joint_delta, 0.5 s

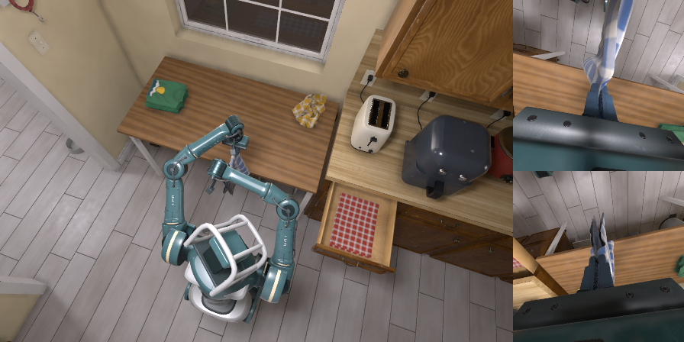R joints 127 -7 -82 73 -70 100 -97, 374 124 1149, 26 2 -96, -2 100 1, 4. L joints 123 19 -100 59 -61 109 -135, 513 130 1140, -5 0 -100, -3 100 0, 4. Torso joints 314. Base. Camera -55 -144 2278, 40 12 -91, 33 -94 2

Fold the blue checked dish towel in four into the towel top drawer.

R499501500500501500499502 L499498500497500501499499 B502489500
